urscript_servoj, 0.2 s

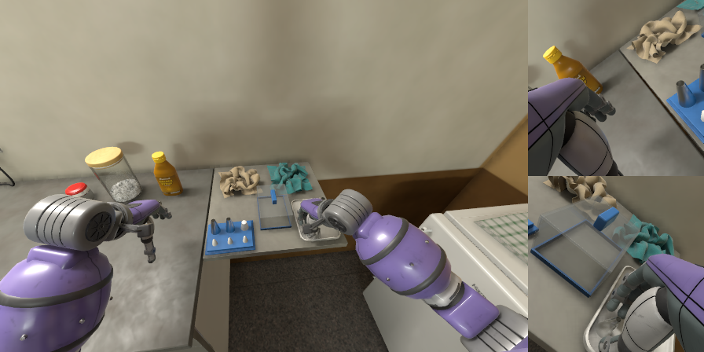R joints 27 38 -30 117 22 -76 34, 440 -173 931, 0 0 -100, 99 12 0, 30, tips 14 24 125, 24 69 125, 6 69 125, -10 40 66. L joints 20 21 -1 133 18 -101 15, 401 220 1015, 0 -1 -100, -100 0 0, 96, tips 15 12 123, 21 -106 124, 4 -106 125, -13 -107 122. Torso joints 525. Base. Head -6 40. Camera 105 -9 1431, 76 -8 -64, -10 -100 0
servoj([0.4780, 0.6600, -0.5314, 2.0383, 0.3889, -1.3325, 0.5950]) # right
rq_move(176) # right
set_thumb([0.014, 0.024, 0.125]) # right
set_index([0.024, 0.069, 0.125]) # right
set_middle([0.006, 0.069, 0.125]) # right
set_ring([-0.010, 0.040, 0.066]) # right
servoj([0.3428, 0.3641, -0.0225, 2.3132, 0.3210, -1.7700, 0.2689]) # left
rq_move(0) # left
set_thumb([0.015, 0.012, 0.123]) # left
set_index([0.021, -0.106, 0.124]) # left
set_middle([0.004, -0.106, 0.125]) # left
set_ring([-0.013, -0.107, 0.122]) # left
set_torso([0.525])
set_base([0.000, 0.000, 0.0000])
set_head([-0.1000, 0.7006])

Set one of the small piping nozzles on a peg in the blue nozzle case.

servoj([0.4734, 0.6550, -0.5356, 2.0299, 0.3797, -1.3230, 0.5955]) # right
rq_move(175) # right
set_index([0.024, 0.070, 0.125]) # right
set_base([0.000, 0.000, -0.0001])
set_head([-0.1017, 0.7026])
